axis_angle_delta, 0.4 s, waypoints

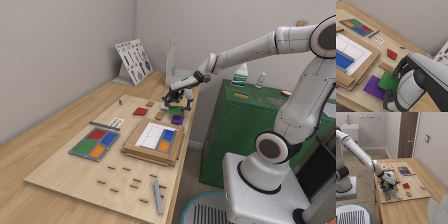R 466 -212 55, -1 11 -99, 100 -2 -1, 29, tips 23 32 158, 23 101 158, 9 62 98, -14 58 87, -30 57 79. Base. Camera 391 540 484, 13 -85 -51, -97 -22 12

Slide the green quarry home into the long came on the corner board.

position: 3.1 9.6 0.1; rotation: 0.23 -0.97 0.01 0.4; gripper: 1.4; thumb: 0.0 0.8 -0.3; index: 0.1 -0.6 -0.2; middle: 0.0 0.0 -0.3; ring: -0.1 0.1 -0.3; little: 0.0 0.1 -0.3
base: 0.0 0.0 0.0
